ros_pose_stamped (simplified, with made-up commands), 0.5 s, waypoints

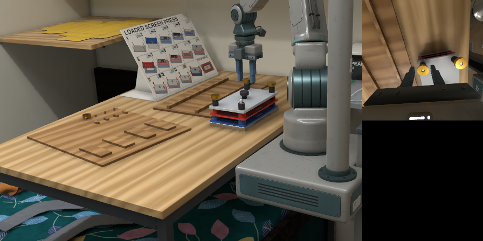R 426 -291 946, 0 -1 -100, -99 10 0, 41. Base. Camera -539 1342 1461, 58 -75 -33, -80 -59 -7
pose: {position: {x: 0.4258, y: -0.2908, z: 0.9464}, orientation: {x: 0.669, y: -0.743, z: 0.001, w: 0.004}}
gripper: {position: 0.0411}
base: {forward: 0.0000, left: 0.0000, turn_left: 0.000}

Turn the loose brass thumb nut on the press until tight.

pose: {position: {x: 0.4255, y: -0.2906, z: 0.9468}, orientation: {x: 0.954, y: -0.300, z: -0.003, w: 0.004}}
base: {forward: 0.0002, left: -0.0001, turn_left: 0.000}
